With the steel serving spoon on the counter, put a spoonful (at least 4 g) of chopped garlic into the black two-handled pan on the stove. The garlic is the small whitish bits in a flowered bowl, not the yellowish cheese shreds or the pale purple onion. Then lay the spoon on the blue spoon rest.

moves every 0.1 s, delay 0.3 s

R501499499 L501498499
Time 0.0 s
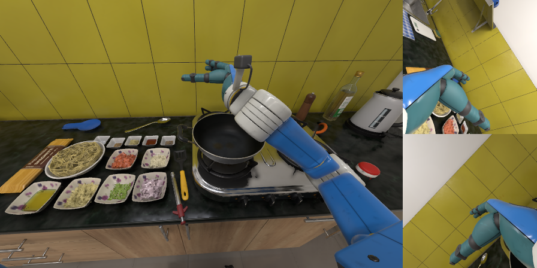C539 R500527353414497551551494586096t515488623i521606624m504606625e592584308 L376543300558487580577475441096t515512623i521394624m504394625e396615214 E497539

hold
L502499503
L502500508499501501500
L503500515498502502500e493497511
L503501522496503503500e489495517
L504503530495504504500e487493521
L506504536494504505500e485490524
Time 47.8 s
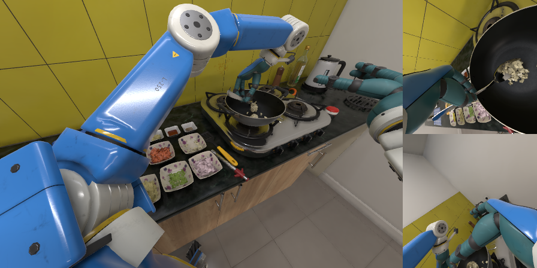C542 R576526328464497593593494536096t515488623i521606624m504606625e620583237 L543565373482591461572486433000t515458624i522448624m504445624e497512333 E535542

L502499496512511514500
L502499496512511513500
L502499495512511513500
L501499496511511513500
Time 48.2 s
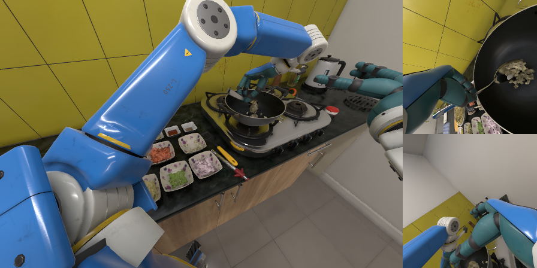C542 R576526328464497593593494536096t515488623i521606624m504606625e620583237 L544565373460590480562510422000t515458624i522448624m504445624e503510328 E535542

L501499496510510511500
L501500497507507509500
L500499498505505505500
L499499499
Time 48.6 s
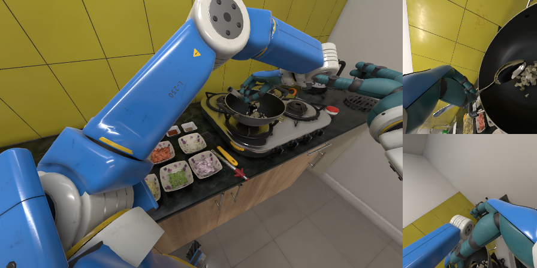C542 R576526328463497593593494536096t515488623i521606624m504606625e619583237 L544565373444583500547531417000t514458624i522448624m504444624e506508324 E535542

hold
hold
hold
hold
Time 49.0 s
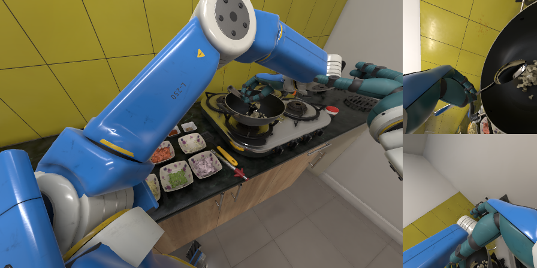C542 R576526328463497593593494536096t515488623i521606624m504606625e619583237 L544565373442581504543535417000t514458624i522448624m504444624e507508323 E535542

L497499500
hold
hold
Lt506471485m501509496
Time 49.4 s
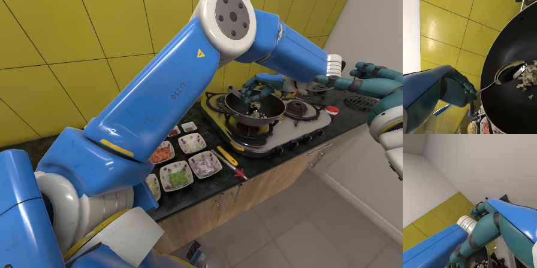C542 R576526328463497593593494536096t515488623i521606624m504606625e619583237 L544565373442581504544535417000t514458624i522448624m504444624e507508323 E535542

hold
hold
hold
hold
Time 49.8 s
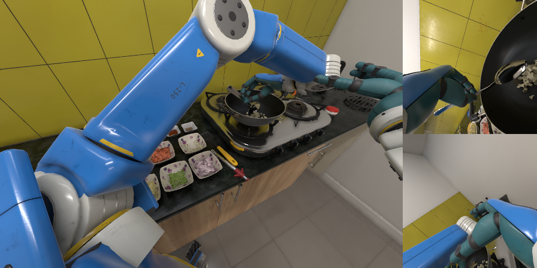C542 R576526328463497593593494536096t515488623i521606624m504606625e620583237 L544565373442581504544535417000t515458624i522448624m505444624e507508324 E535542

hold
hold
hold
L496493498500499497500
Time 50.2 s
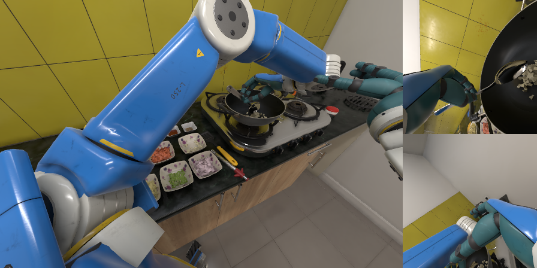C542 R576526328463497593593494536096t515488623i521606624m504606625e620583237 L544565373442581503544535417000t515458624i522448624m505444624e507508324 E535542

L492486497500499494500e489486499
L487475495499498488500
L483468493499497483500
L480462492498496480500
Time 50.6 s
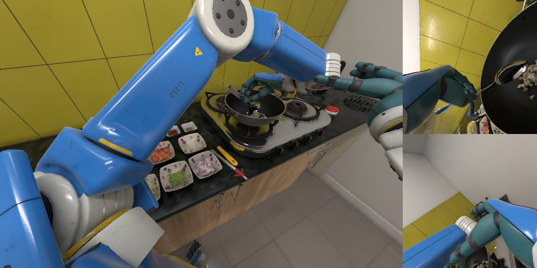C542 R576526328463497593593494536096t515488623i521606624m504606625e619583237 L543563372445583503546533417000t515458624i522448624m505444624e505506323 E535542

L479462492498496479500
L477465493496498480500t507471484
L474472493493500481500
L469484495489504485500e447491505
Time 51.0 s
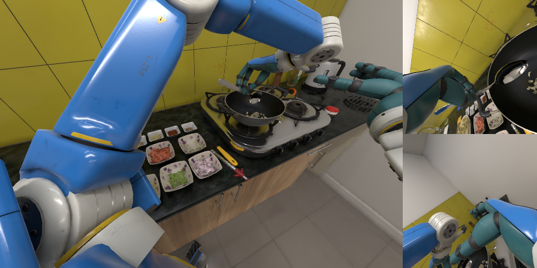C542 R576526328463497593593494536096t515488623i521606624m504606625e620583237 L538551370466594499555519419000t515458624i522448624m505444624e489494324 E535542

L466495497486507488500e447498507
L464503498485509489500e447505508
L464504499485510488500
L464505499486509487500
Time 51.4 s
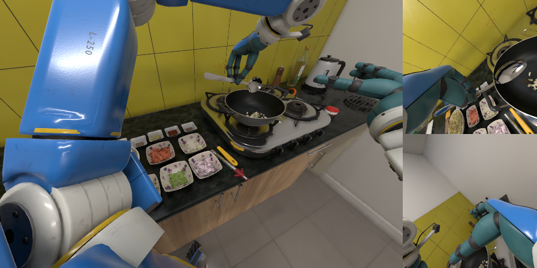C542 R576526328463497593593494536096t515488623i521606624m504606625e620583237 L526545367489598485552493415000t515459623i522448624m505445624e467490326 E535542

L463505499487508486500
L461506499488508485500
L459507500489507484500
L457509500490506483500
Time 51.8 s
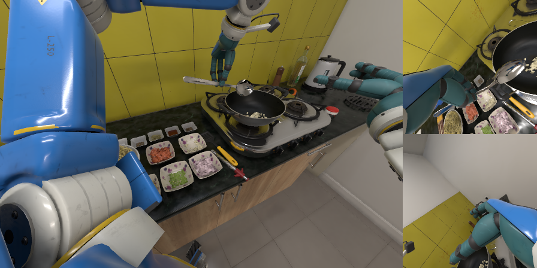C542 R576526328463498593593494536096t515488623i521606624m504606625e620583237 L514547366501595469540471413000t515459623i522448624m505445624e445495328 E535542

L454511501491505482500
L449513502492504481500
L445514502494503481500
L442516502496501483500
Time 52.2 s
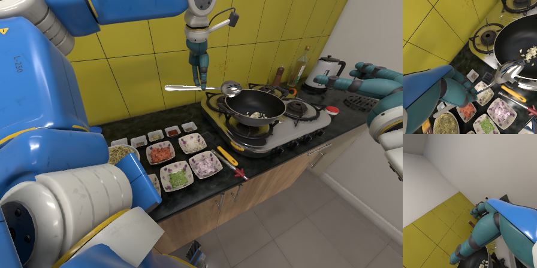C542 R576526328463498593593494536096t515488623i521606624m504606625e620583237 L498551366519588456523452415000t515459623i522448624m505445624e421507326 E535542

L440517503498500485500
L441518504499498488500
L442519505500497492500e471537471
L444519506501496496500e478532474
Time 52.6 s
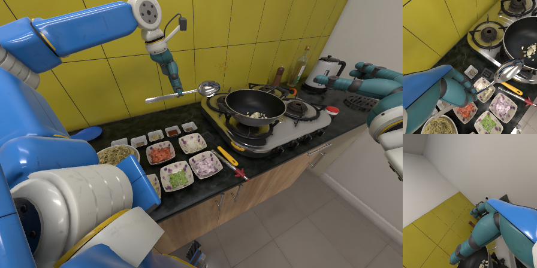C542 R576526328463498593593494536096t515488623i521606624m504606625e620583237 L477557368538578450509443418000t516459623i522448624m505445624e401524315 E535542

L445520507502496498500
L444521509502495501500
L446520509503496502500
L446521510503496504500e493511486
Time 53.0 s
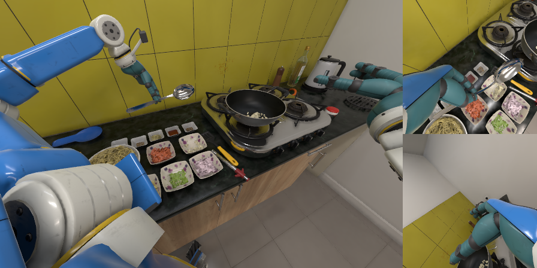C542 R576526328463498593593494536096t515488623i521606624m504606625e620583237 L455565371547575453508443418000t516459623i522448624m505445624e392537304 E535542

L447522510502497506500e495509489
L447523512502497507500e497507493
L447523513502498508500
L448523513503498508500
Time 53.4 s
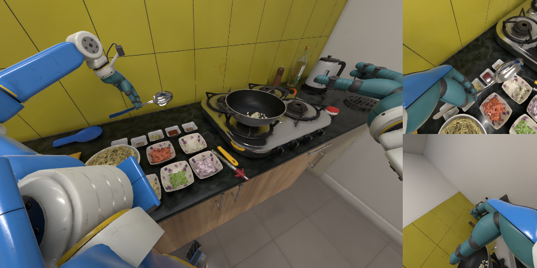C542 R576526329463498593593494536096t515488623i521606624m504606625e621583237 L434574375546578458515446417000t516459623i522448624m505445624e388542298 E535542

L449523513503499509500
L450524514503499509500e502498505
L450524515503500509500
L452524515504500509500
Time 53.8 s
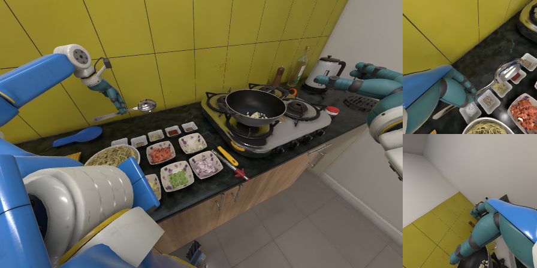C542 R576526329463498593593494536096t515488623i521606624m504606625e621583237 L410586382537584461523451416000t516459623i522448624m505445624e388542297 E535542

L455523514504501509500
L465517511504501507500
L476511508503500505500
L488504503
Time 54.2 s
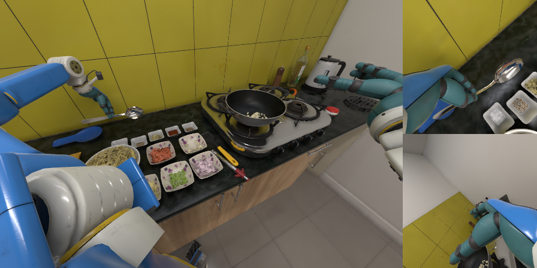C542 R576526328463498593593494536096t515488623i521606624m504606625e621583237 L391596388527589464528457414000t516459623i522448624m505445624e390540300 E535542

hold
hold
Lt507471485
L501498499501500500500
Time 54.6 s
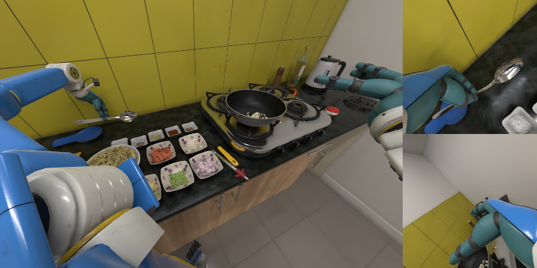C542 R576526328463498593593494536096t515488623i521606624m504606625e621583237 L386599390524591466529460413000t516459623i522448624m505445624e391539302 E535542

L501498499
hold
B497502500
B488506500
B476513500
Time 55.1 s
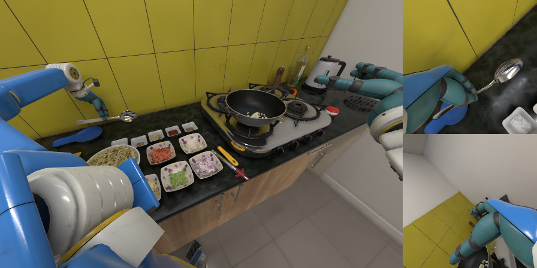C542 R576526328464498593593494536096t515488623i521606624m504606625e621583236 L386599390524591467529460413000t516459624i522448624m505445624e391539302 E535542

B463519500
B453525500
B446529500
B444530500
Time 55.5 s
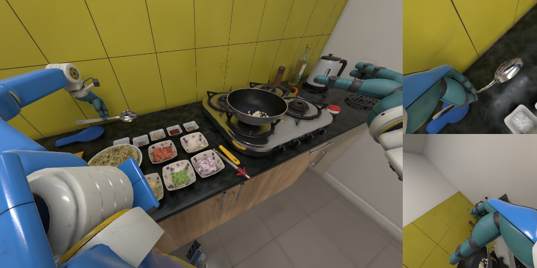C542 R575527328463497593593494536096t515488623i521606624m504606625e618583237 L385598390524591467530461413000t516459624i522448624m505445624e388539302 E535542

B443530501
B447527501
B455523500
B464518500
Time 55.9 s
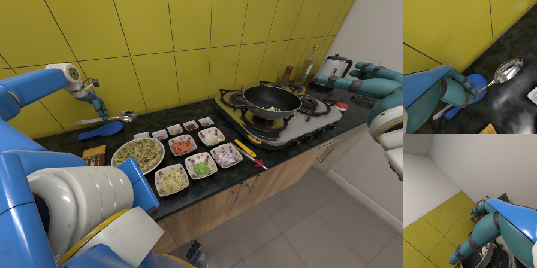C542 R576526328463498593593494536096t515488623i521606624m504606625e618583236 L386599390524591467529460413000t516459624i522448624m505445624e388539301 E535542

B478512500
hold
hold
hold
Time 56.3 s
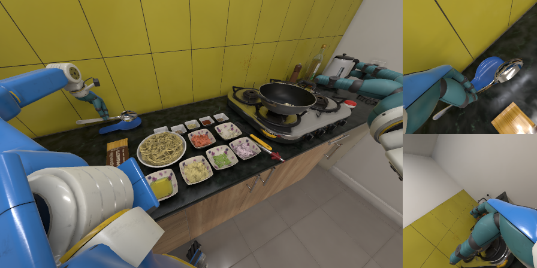C542 R577526328464498593593493536096t515488623i521606624m504606625e622583236 L387599390525591467529461413000t516459624i522448624m505445624e392539302 E535542

hold
hold
hold
hold
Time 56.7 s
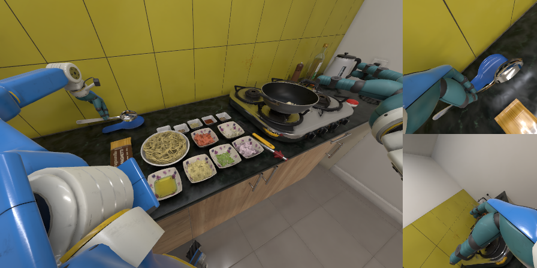C542 R577527328464498593593494536096t515488623i521606624m504606625e620583235 L387599390524591467530460413000t516459624i522448624m505445624e390539301 E535542

hold
hold
hold
hold
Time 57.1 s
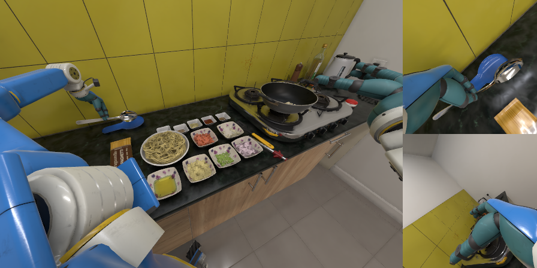C542 R576526328463498593593494536096t515488623i521606624m504606625e621583237 L386599390524591467529460413000t516459624i522448624m505445624e391539302 E535542

L498503502501500500500
L496509509e509488515
L493517516502500501500e516479526
L491521521502500501500e526473537
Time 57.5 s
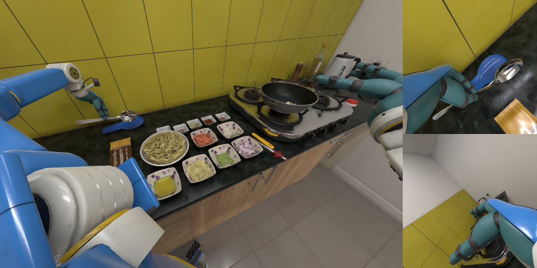C542 R576526328463498593593494536096t515488623i521606624m504606625e621583237 L386599391524591467529461413000t516459624i522448624m505445624e391539303 E535542

L491521519503500501500
L493517513503500501500
L497515504
L499512500
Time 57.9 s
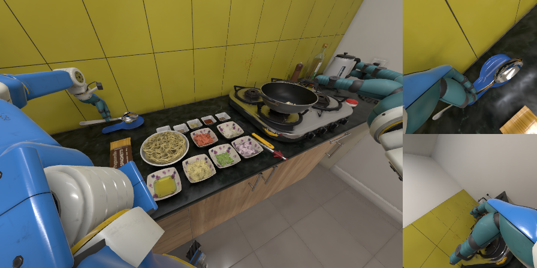C542 R576526328464498593593494536096t515488623i521606624m504606625e621583237 L383606397523592468529462412000t516459624i522448624m505445624e399530315 E535542

L500508498
L501505498
L502502498
hold
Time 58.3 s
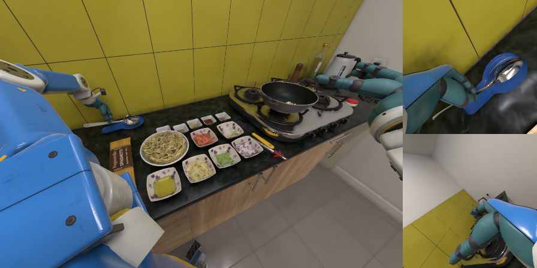C542 R576526328463498593593494536096t515488623i521606624m504606625e621583237 L382613400523593470530464412000t516459624i522448624m505446624e403530320 E535542

hold
hold
hold
hold
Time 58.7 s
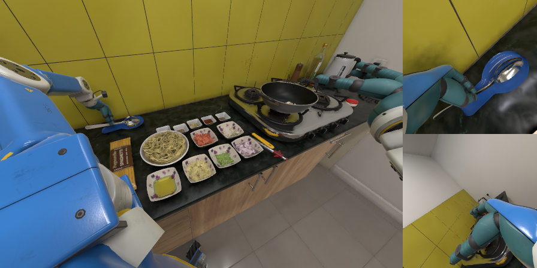C542 R576526328463498593593494536096t515488623i521606624m504606625e621583237 L382614400523593470530464411000t516459624i522448624m505446624e403530320 E535542

L502497497
hold
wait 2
Lt506473487i498519490
Lt503487495i499509496m500503498
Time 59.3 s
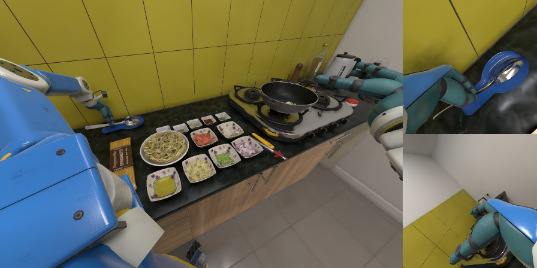C542 R576526328464498593593494536096t515488623i521606624m504606625e621583237 L382614400523593470530464412000t516459624i522448624m505446624e403530319 E535542

Lt500501500i501500500m500499500
L501497497t500502500i501497500m500497500
Lt500504500i500496500m500496500
Lt500508500i500492500m500492500
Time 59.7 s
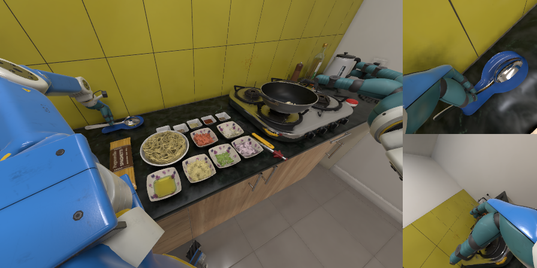C542 R576526328463498593593494536096t515488623i521606624m504606625e621583237 L382614400523593470530464411000t516461624i522447625m505444624e403530319 E535542

Lt500509500i500491500m499494501
Lt500506500i499492500
Li499497501
hold
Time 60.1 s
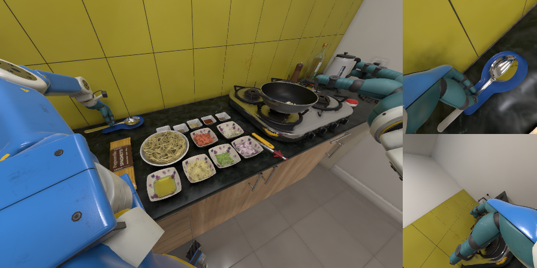C542 R576526328463498593593494536096t515488623i521606624m504606625e621583237 L382614400523593470530464411014t516467624i522439625m505438624e403530319 E535542

hold
Li500501500
Lt499501500i500499499m500499500
L500496499
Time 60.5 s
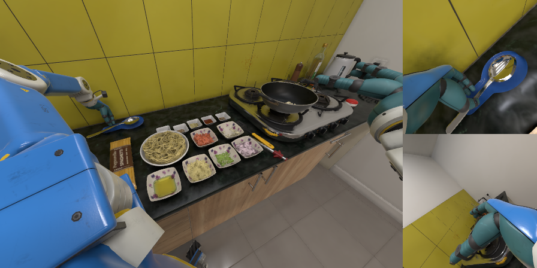C542 R576526328463498593593494536096t515488623i521606624m504606625e621583237 L382614399523593470530464411018t516470624i521436626m504437625e403530319 E535542

L500493499i500499500
L500488500m500499500
L499483500
L500477497
L503471491
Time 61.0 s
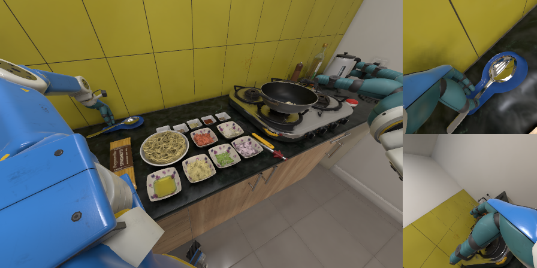C542 R576526328463498593593494536096t515488623i521606624m504606625e621583237 L382613400523593470530464411020t515470624i521435625m504436625e402530319 E535542

L508466482e480497469
L511461474
L513457468
L514454470
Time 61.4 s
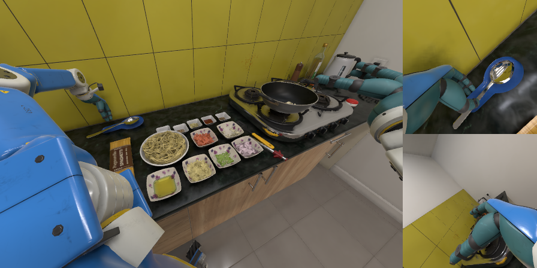C542 R576526328463498593593494536096t515488623i521606624m504606625e621583237 L383603397523593470530464411020t515470624i521435625m504435625e397531312 E535542

L513466476
L509477483
L506487491
L503494496499500500500
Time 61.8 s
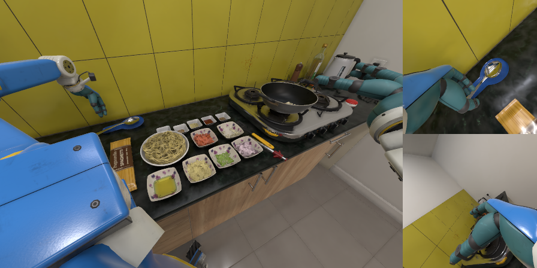C542 R576526328463497593593494536096t515488623i521606624m504606625e621583237 L387589387522593471530465411020t515470624i521435625m504435625e390529297 E535542

hold
hold
hold
hold
